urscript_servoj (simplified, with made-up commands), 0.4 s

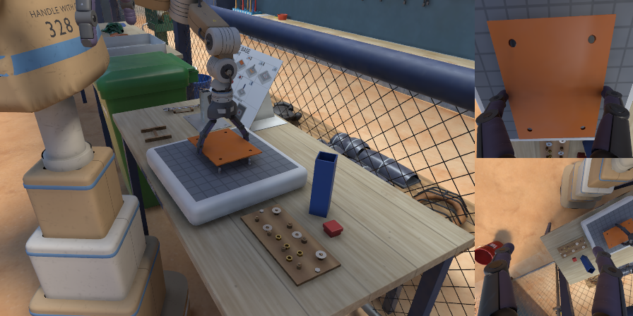R joints -17 146 41 104 -84 53 47, 322 -347 529, 0 0 -100, 0 100 0, 126, tips 0 -74 146, 0 74 147. L joints 77 4 -107 62 -68 -3 2, 416 123 106, -1 0 -100, 84 54 -1, 126, tips 0 82 141, 0 -80 142. Torso joints 629. Base. Camera 502 -813 599, -4 87 -50, 100 4 -1
right: servoj([-0.2942, 2.5537, 0.7183, 1.8086, -1.4622, 0.9309, 0.8147])
right: rq_move(0)
right: set_thumb([0.000, -0.074, 0.146])
right: set_index([0.000, 0.074, 0.147])
left: servoj([1.3454, 0.0680, -1.8659, 1.0793, -1.1935, -0.0518, 0.0393])
left: rq_move(0)
left: set_thumb([0.000, 0.082, 0.141])
left: set_index([0.000, -0.080, 0.142])
set_torso([0.629])
set_base([0.000, 0.000, 0.0000])

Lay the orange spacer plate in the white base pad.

left: servoj([1.3243, 0.0537, -1.8807, 1.0388, -1.1658, -0.0571, 0.0180])
left: set_thumb([0.000, 0.067, 0.147])
left: set_index([0.000, -0.056, 0.150])
set_base([0.000, 0.000, -0.0002])
